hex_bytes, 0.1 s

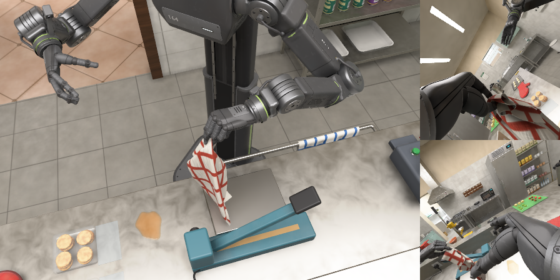R -319 576 578, 90 35 -26, -29 3 -96, 81, tips 13 -10 103, 18 89 104, 3 90 105, -11 90 102, -24 88 86. L -32 668 458, -53 75 -39, 77 62 16, 0, tips 12 -33 104, 14 -45 104, 5 -38 53, -8 -36 47, -18 -35 43. Camera 1918, -4 82 57, 100 5 0

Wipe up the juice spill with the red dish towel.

80080080080080080000080080080080080080080080080080080080080080080081E71D8CE7D881B843FFF800800800800800800800800800800800800800800800
